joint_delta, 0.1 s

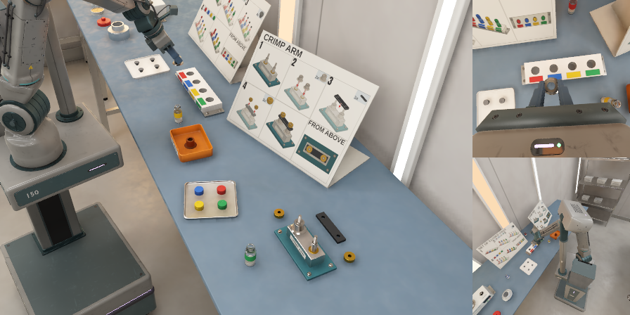R joints -47 14 55 118 -45 32 -124, 44 505 132, 11 49 -86, 98 -22 0, 24. Torso joints 445. Base. Camera 1319 -169 929, -61 44 -65, 58 81 0

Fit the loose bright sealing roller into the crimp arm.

R503500501500502499497490 B539500487
